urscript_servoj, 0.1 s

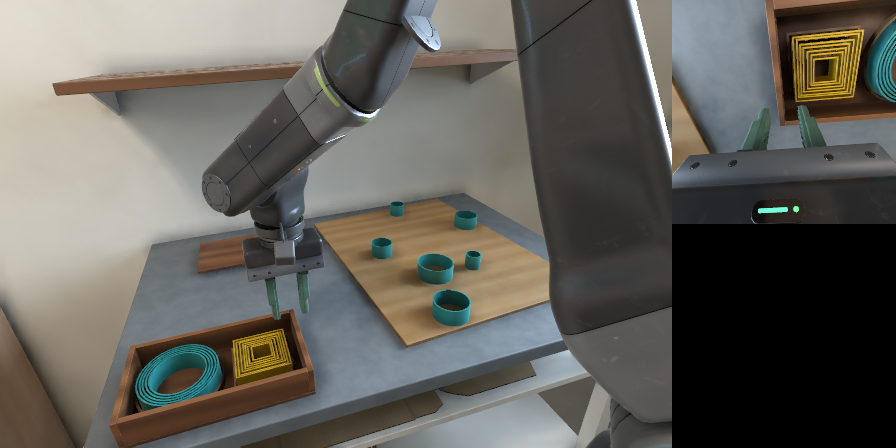R joints -42 33 92 0 54 41, 446 256 70, 0 0 -100, -1 100 0, 33. Torso joints 437. Base. Camera -43 304 437, 88 -23 -42, -28 -96 -5
servoj([-0.7244, 0.5813, 1.6107, 0.0042, 0.9477, 0.7080])
rq_move(177)
set_torso([0.437])
set_base([0.000, 0.000, 0.0000])

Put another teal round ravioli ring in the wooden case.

servoj([-0.6176, 0.5583, 1.6526, -0.0026, 0.9309, 0.6058])
